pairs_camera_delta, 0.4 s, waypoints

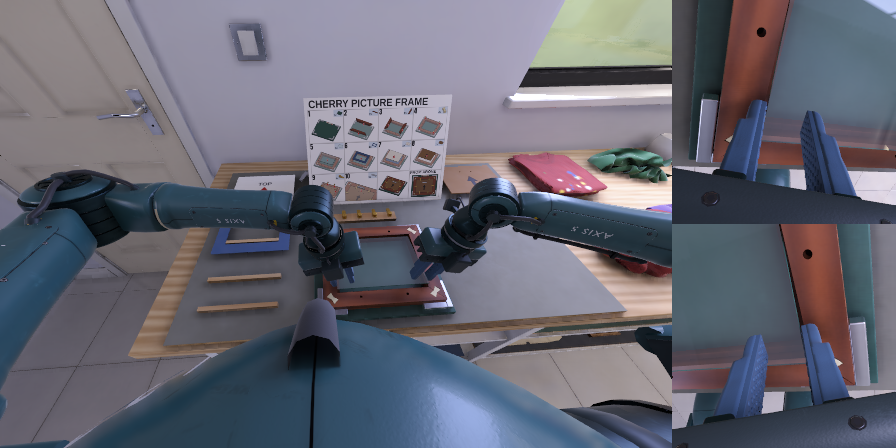R 189 108 488, -24 67 70, 97 12 21, 27. L 13 116 480, 23 65 73, 97 -22 -11, 27. Base. Head -4 48. Camera 1320, 0 -67 -74

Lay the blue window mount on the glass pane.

R: position x=+4 y=-7 z=-7 rotation rx=+0.1 ry=+0.1 rz=-0.2 | L: position x=-4 y=-7 z=-7 rotation rx=+0.4 ry=+0.4 rz=+0.1 grip=-1 | base forward=+0 left=+0 turn_left=+0.0
